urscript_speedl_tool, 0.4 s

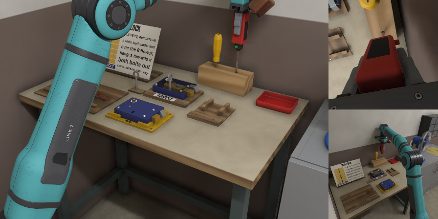R 259 359 1240, -1 100 2, 59 -1 81, 42. Camera 582, 0 47 88, 100 0 0

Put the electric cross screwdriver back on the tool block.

speedl(in_tool([-0.003, -0.002, 0.120, 0.00, 0.00, 0.00]), a=5)
rq_move(181)
